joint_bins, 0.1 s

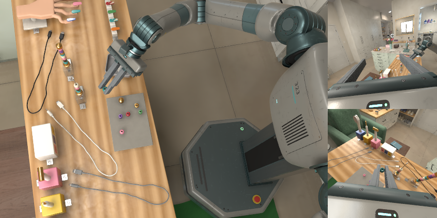R joints 30 41 -22 120 -128 78 7, 650 -222 1027, 59 41 -70, 57 -82 0, 17. L joints 29 51 -1 115 -80 52 -24, 633 273 1283, 60 -80 -7, -80 -60 0, 128. Torso joints 794. Base. Camera 602 218 2115, -12 -30 -95, -99 13 9

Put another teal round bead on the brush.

134 126 128 121 126 130 130 0 128 128 128 128 128 128 128 255 128 128 128 128
